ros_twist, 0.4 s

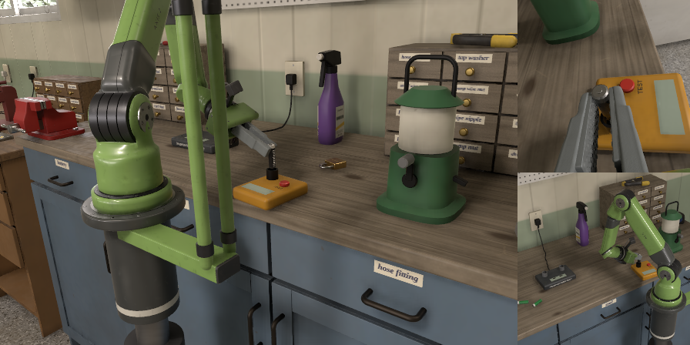R 281 -79 82, 8 -87 -49, -100 -8 0, 13. Camera -399 -620 339, 72 61 -32, 64 -77 -4

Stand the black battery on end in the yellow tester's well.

twist: {linear: {x: 0.000, y: 0.000, z: -0.024}, angular: {x: 0.00, y: 0.00, z: 0.00}}
gripper: {position: 0.000}
